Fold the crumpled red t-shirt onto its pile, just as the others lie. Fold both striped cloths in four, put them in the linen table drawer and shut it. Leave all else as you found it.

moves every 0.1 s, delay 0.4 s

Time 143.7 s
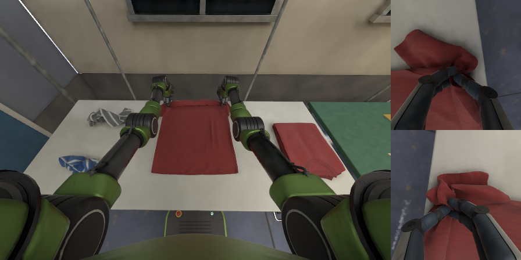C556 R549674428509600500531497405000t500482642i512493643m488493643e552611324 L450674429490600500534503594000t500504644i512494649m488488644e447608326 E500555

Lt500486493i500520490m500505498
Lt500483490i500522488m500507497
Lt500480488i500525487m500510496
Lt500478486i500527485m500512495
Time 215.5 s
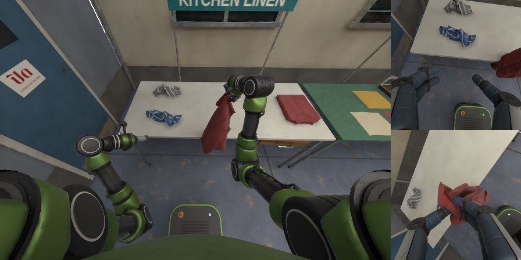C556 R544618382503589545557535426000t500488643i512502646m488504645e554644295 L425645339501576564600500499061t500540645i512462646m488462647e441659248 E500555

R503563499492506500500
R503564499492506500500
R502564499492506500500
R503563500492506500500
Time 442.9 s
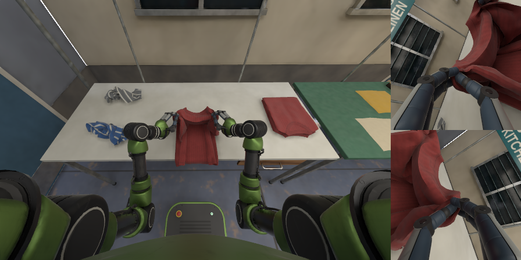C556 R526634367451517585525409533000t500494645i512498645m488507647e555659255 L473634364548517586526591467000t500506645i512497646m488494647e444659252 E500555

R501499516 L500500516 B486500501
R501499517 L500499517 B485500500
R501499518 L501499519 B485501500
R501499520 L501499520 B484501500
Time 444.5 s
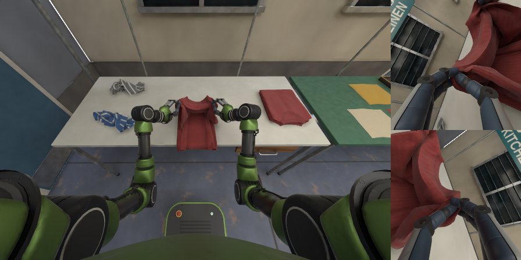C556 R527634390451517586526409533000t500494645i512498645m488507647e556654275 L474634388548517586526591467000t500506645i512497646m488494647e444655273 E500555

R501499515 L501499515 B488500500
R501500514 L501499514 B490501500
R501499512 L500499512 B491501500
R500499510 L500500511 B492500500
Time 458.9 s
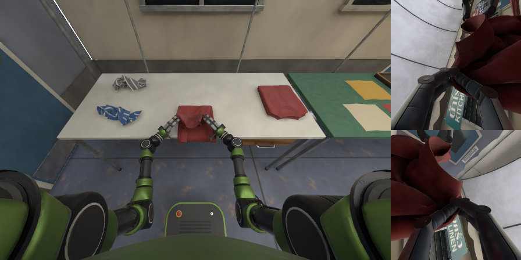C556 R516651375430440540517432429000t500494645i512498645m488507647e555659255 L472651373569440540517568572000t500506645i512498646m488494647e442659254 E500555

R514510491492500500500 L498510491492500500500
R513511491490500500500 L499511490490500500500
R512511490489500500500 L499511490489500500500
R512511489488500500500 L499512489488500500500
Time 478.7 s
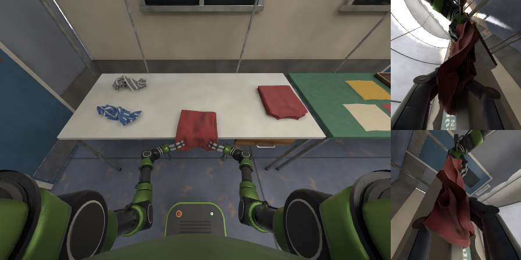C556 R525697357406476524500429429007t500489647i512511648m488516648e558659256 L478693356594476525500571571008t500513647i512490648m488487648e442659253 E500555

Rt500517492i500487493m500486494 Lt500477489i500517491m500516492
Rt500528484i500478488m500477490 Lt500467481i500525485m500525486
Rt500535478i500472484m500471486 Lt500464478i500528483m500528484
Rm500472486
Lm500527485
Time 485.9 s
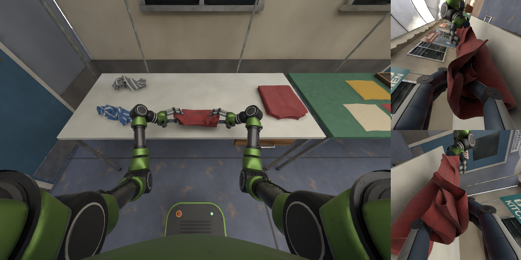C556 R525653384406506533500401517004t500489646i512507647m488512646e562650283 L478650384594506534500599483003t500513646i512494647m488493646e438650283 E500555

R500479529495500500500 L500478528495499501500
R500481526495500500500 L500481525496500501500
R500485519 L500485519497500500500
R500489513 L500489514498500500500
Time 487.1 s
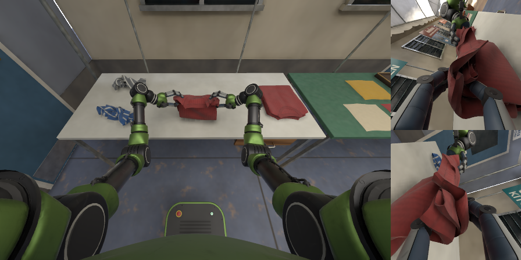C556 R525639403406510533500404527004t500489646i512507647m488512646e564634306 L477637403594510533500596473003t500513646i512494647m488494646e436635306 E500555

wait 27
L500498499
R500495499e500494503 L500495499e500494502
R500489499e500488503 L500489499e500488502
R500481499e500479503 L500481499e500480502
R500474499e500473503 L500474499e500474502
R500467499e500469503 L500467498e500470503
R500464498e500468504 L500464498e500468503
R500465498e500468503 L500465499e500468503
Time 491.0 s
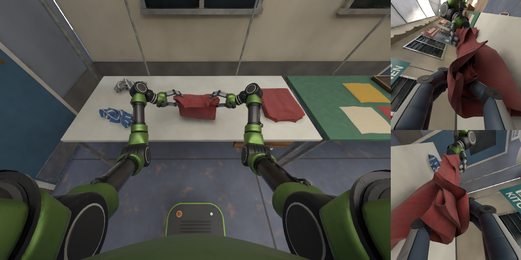C556 R525638403406510533500404527004t500489646i512507647m488512646e564634306 L477635403594510533500596473003t500513646i512494647m488494646e436634306 E500555

R500469498e500469502 L500469498e500469502
R500470498e500469502 L500470499e500469502
R500470499e500468503 L500470499e500469502
R500470499e500468503 L500470499e500469502
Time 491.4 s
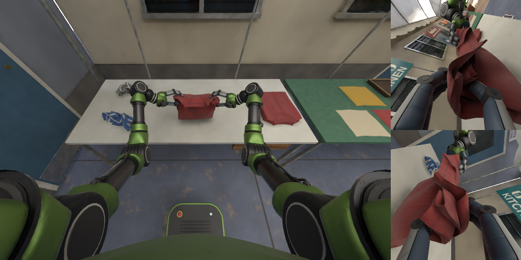C556 R525638403406510533500404527004t500489646i512507647m488512646e564634306 L477635403594510533500596473003t500513646i512494647m488494646e436634306 E500555

R500471499e500468503 L500470499e500469502
R500472499e500469502 L500472498e500469502
R500476498e500469501 L500476498e500470501
R500483498e500476501 L500483498e500477501
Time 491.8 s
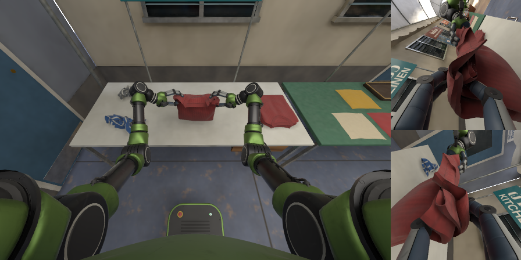C556 R525638403406510533500404527004t500489646i512507647m488512646e564634306 L477635403594510533500596473003t500513646i512494647m488494646e436634306 E500555

hold
hold
hold
hold
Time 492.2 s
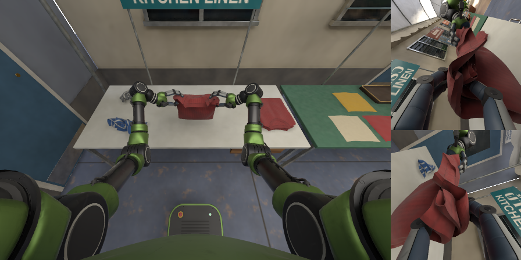C556 R525638403406510533500404527004t500489646i512507647m488512646e564634306 L478636403594510533500596473003t500513646i512494647m488494646e436635306 E500555

hold
hold
hold
hold
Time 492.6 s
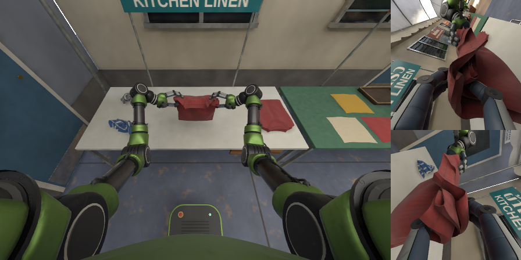C556 R525640403406510533500404527004t500489646i512507647m488512646e564635305 L478637403594510533500596473003t500513646i512494647m488494646e436635306 E500555

B501498500
B503493500
B505486500
L502499500 B508480501
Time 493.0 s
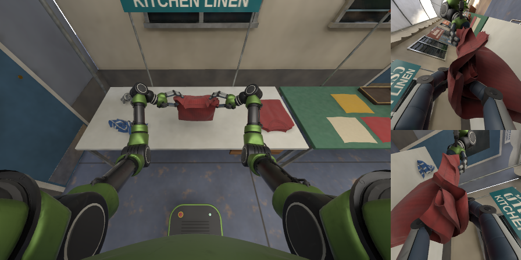C556 R525640403406510533500404527004t500489646i512507647m488512646e564634305 L478637403594510533500596473003t500513646i512494647m488494646e436635305 E500555

B511474501
B513468500
B515462500
B518458501
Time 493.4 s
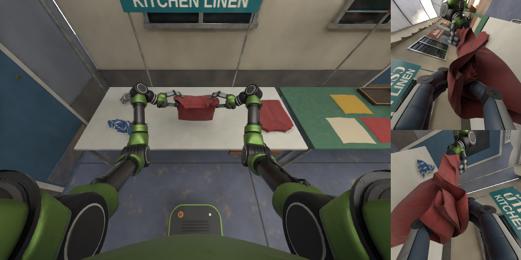C556 R525640403406510533499404527004t500489646i512507647m488512646e566634306 L478637403594509533500596473003t500513646i512494647m488494646e437635306 E500555

B520453501
R501499499 B521449501
B522445501
B524441501
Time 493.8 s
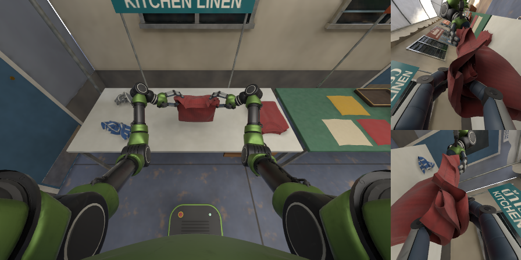C556 R525640403406510533500404527004t500489646i512507647m488512646e565634306 L478637403594509533500596473003t500513646i512494647m488494646e436635306 E500555

B526438501
B527435501
B527434501
B527432501
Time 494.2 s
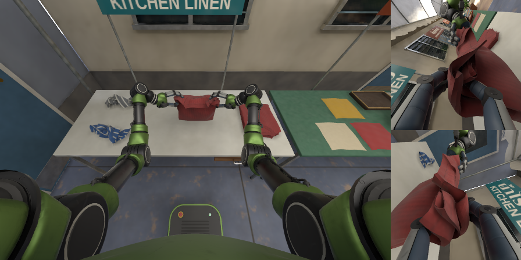C556 R525640403406510533500404527004t500489646i512507647m488512646e565634306 L478637403594509533500596473003t500513646i512494647m488494646e436635306 E500555

B528432501
B528431501
B528432501
B528433501
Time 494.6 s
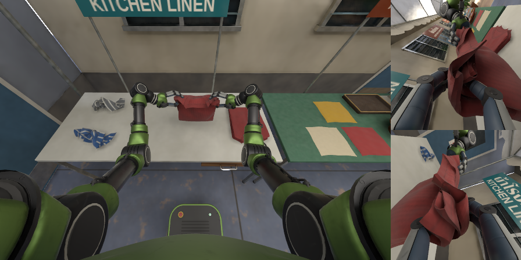C556 R525640403406510533500404527004t500489646i512507647m488512646e564634305 L477637403594510533500596473003t500513646i512494647m488494646e436635306 E500555

B527435501
B526436501
B525439501
B524442501
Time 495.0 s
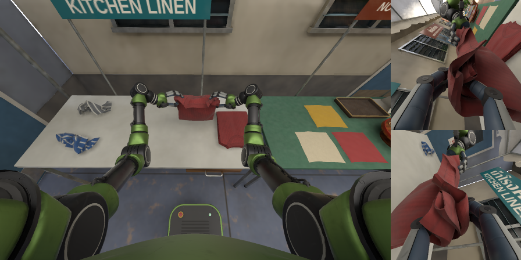C556 R525640403406510533500404527004t500489646i512507647m488512646e564634305 L477637403594510533500596473003t500513646i512494647m488494646e436635306 E500555

B522446501
B521450501
B519455501
B517460501
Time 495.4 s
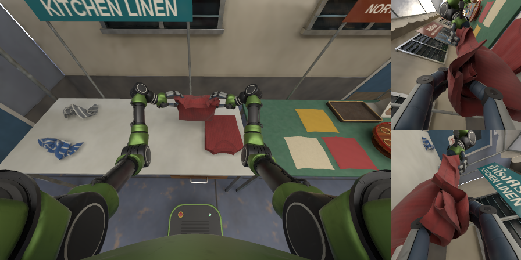C556 R525640403406509533500404527004t500489646i512507647m488512646e564635305 L477637403594510533500596473003t500513646i512494647m488494646e435635305 E500555

B514465501
B512470500
B509476500
B507483500
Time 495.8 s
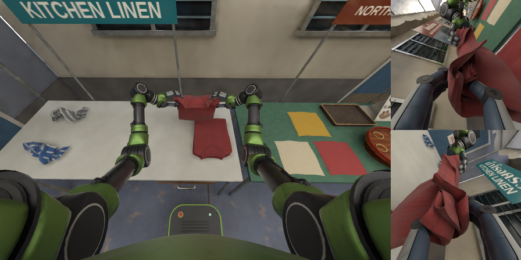C556 R525640403406509533500404527004t500489646i512507647m488512646e563635305 L477637403594510533500596473003t500513646i512494647m488494646e435635305 E500555

B505489500
B503495500
hold
hold
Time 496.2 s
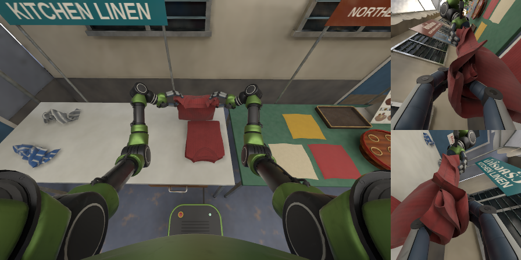C556 R525640403406509533500404527004t500489646i512507647m488512646e563635305 L477637403594510533500596473003t500513646i512494647m488494646e435635305 E500555

hold
hold
hold
hold
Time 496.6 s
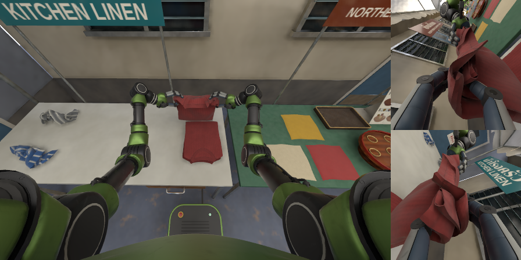C556 R525640403406509533500404527004t500489646i512507647m488512646e564635305 L477637403594510533500596473003t500513646i512494647m488494646e435635305 E500555

hold
hold
hold
hold
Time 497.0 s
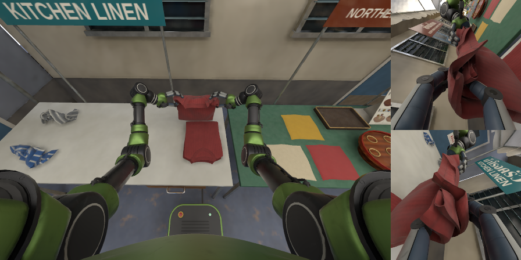C556 R525640403406510533500404527004t500489646i512507647m488512646e564634306 L477637403594510533500596473003t500513646i512494647m488494646e436635306 E500555

hold
R502500500 L502500500
R504501501 L504501501
R507502503 L507502504
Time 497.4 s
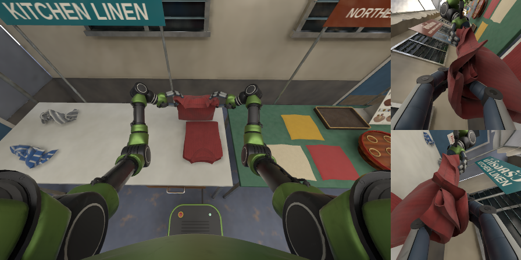C556 R525640403406510533500404527004t500489646i512507647m488512646e564634305 L477637403594510533500596473003t500513646i512494647m488494646e436635306 E500555

R510504505499501500500 L510504506499501500500
R514505508 L513505509
R516507510498501500500 L515506511498501500500
R518507511 L517507512
R519507511498501500500 L518507513498501500500
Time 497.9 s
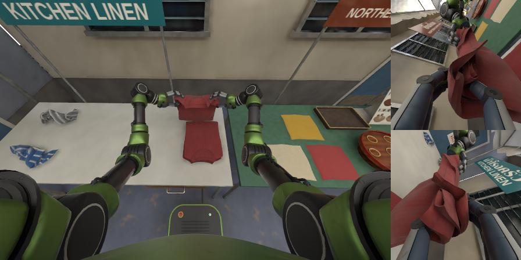C556 R526640404406510533500404527004t500489646i512507647m488512646e565634306 L478637404594509533500596473003t500513646i512494647m488494646e436634306 E500555

R519508511 L518508512
R517508510498501500500 L516508512499501500500
R515509508 L514508510
R512509506 L511509508499500500500
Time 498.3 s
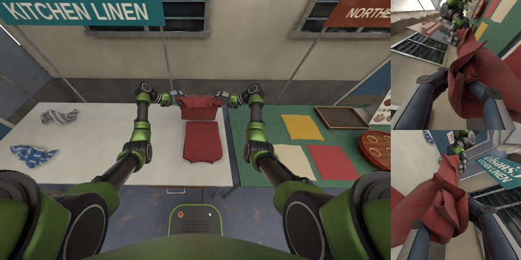C556 R530642407406510533500404529004t500489646i512507647m488512646e567631309 L483639407594510532500596471003t500513646i512494647m488494646e438631309 E500555

R508511504 L507511505499500500500
R504512502 L504513502
R501513500 L502513500
R500513500 L501513500
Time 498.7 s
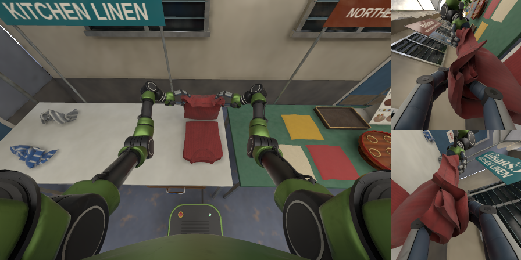C556 R536645411406510534501405530004t500489646i512507647m488512646e570626312 L488642412595510531500595470003t500513646i512494647m488494646e440627313 E500555

R500514500 L500514499
R500514499 L500514499
R500514498 L499515498
R500514496 L499514496500500501500
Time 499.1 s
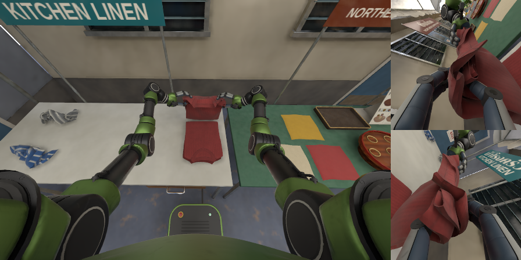C556 R538649412406510534501405531004t500489646i512507647m488512646e571624314 L490646413595510531500595469003t500513646i512494647m488494646e441625315 E500555

R500514493500501499500 L499515492
R499514490500501498500 L499515489
R499514486 L500515486501500502500
R499514484500500498500 L500514484
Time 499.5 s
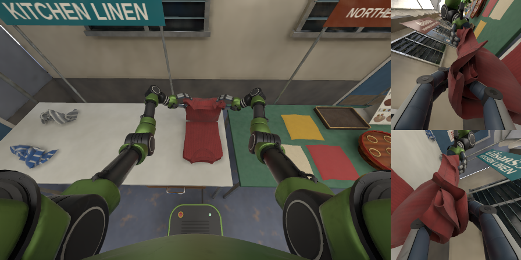C556 R538654413407510534501405531004t500489646i512507647m488512646e571623314 L490651414595510531500595469003t500513646i512494647m488494646e441625315 E500555

R499515482500500498500 L500515481501500503500
R499514482501500497500 L499515481
R499514481501500497500 L499516480500500503500
R499514481501500497500 L499516481
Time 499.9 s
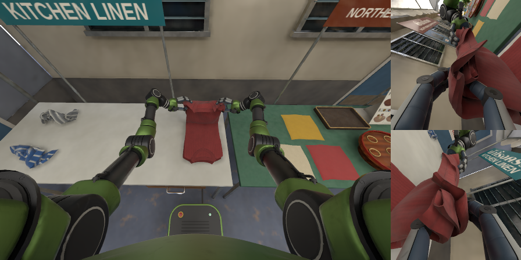C556 R538659410407512535500405530004t500489646i512507647m488512646e571626312 L490656411595511531499595469003t500513646i512494647m488494646e441628313 E500555

R500515481 L499515480501500503500
R500514482500500498500 L500515481
R500514482500500497500 L500516480501500502500
R499515481 L500516481501500502500
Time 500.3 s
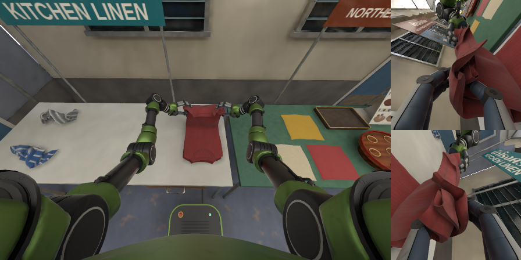C556 R538664405407514535497405530004t500489646i512507647m488512646e569632307 L490661406594514531496595470003t500514646i512494647m488494646e441634307 E500555

R499515481501500497500 L499515481501500503500
R499515481 L499515481
R499514482501500497500 L499515480500500503500
R500514482 L499516480
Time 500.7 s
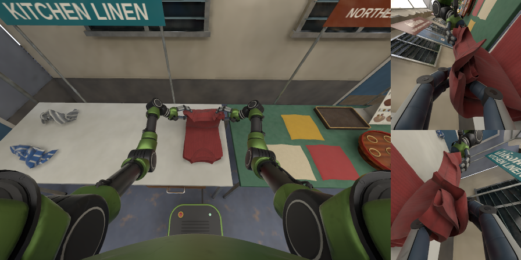C556 R538669400408516535494405529004t500489646i512507647m488512646e568637301 L490667400594516531493595471003t500514646i512494647m488494646e442639301 E500555

R500514482500500497500 L499516480501501503500
R500515482500500497500 L499516481
R499513483 L500514483501500503500
R499512485501499498500 L500512485
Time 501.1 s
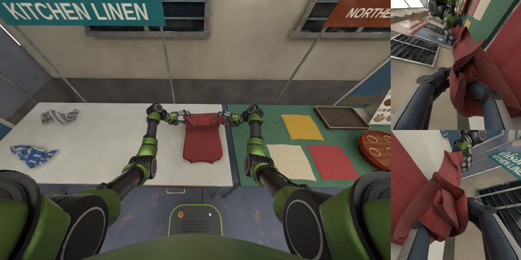C556 R538674395408518535492405529004t500489646i512507647m488512646e567642296 L490672395593518531491595472003t500514646i512494647m488494646e442643296 E500555

R499509488 L500509488
R500506491500500499500 L499507491500500501500
R500503495500500499500 L499504494
R500501497
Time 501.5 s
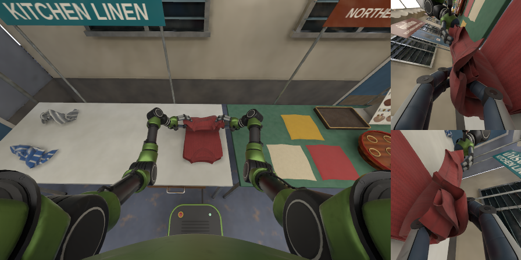C556 R538679389409521535489405528004t500489646i512507647m488512646e566645291 L490677389593521531488595472003t500514646i512494647m488494646e442647290 E500555

hold
hold
hold
hold
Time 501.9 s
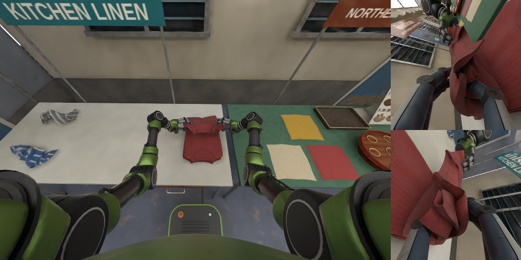C556 R538682387409522535488405528004t500489646i512507647m488512646e566647288 L490680386592522531487595473003t500514646i512494647m488494646e443648287 E500555

hold
hold
R500498499 L500499498
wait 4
L499499499
hold
R500500498 L499499498
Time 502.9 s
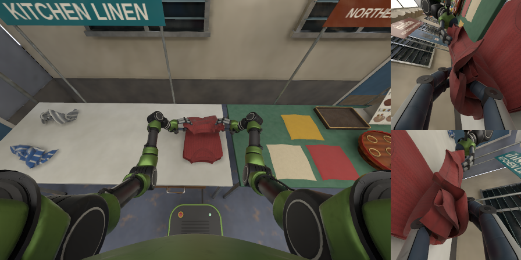C556 R538682386409522535487405528004t500489646i512507647m488512646e565647288 L490680386592522531486595473003t500514646i512494647m488494646e443649287 E500555

R500501496 L499501496500500501500
R500503493500500499500 L499503493
R500506490500500498500 L500506490501500502500
R500509487 L500509487501500502500
R499511484501500497500 L500512484501500503500
R499512483501500497500 L499513482501500503500
R499513482501500497500 L499514481501500503500
R499512482501500497500 L499514481501501503500
